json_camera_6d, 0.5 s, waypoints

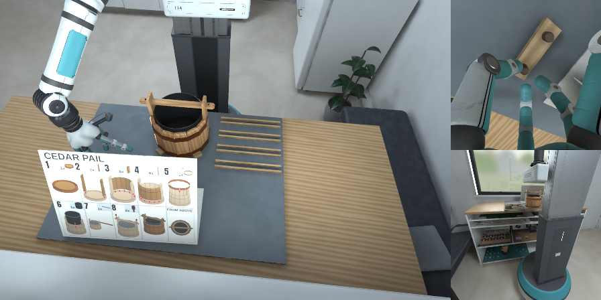R -437 9 953, 19 57 80, -40 79 -47, 25, tips 0 -21 146, 113 -37 129, 12 17 146, -12 17 146, -110 -35 132. Base. Camera 1704, 2 -56 -83
{"arm": {"position": [-0.437, 0.009, 0.953], "rotation": [0.898, 0.227, -0.377, -0.396, 0.791, -0.466], "gripper": 0.025, "thumb": [0.000, -0.021, 0.146], "index": [0.113, -0.037, 0.129], "middle": [0.012, 0.017, 0.146], "ring": [-0.012, 0.017, 0.146], "little": [-0.110, -0.035, 0.132]}, "base": [0.000, 0.000, 0.000]}

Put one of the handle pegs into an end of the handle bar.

{"arm": {"position": [-0.435, 0.019, 0.969], "rotation": [0.898, 0.227, -0.377, -0.396, 0.791, -0.466], "gripper": 0.016, "thumb": [0.000, -0.016, 0.146], "index": [0.113, -0.037, 0.129], "middle": [0.009, 0.013, 0.146], "ring": [-0.010, 0.013, 0.146], "little": [-0.113, -0.036, 0.129]}, "base": [0.000, 0.000, 0.000]}
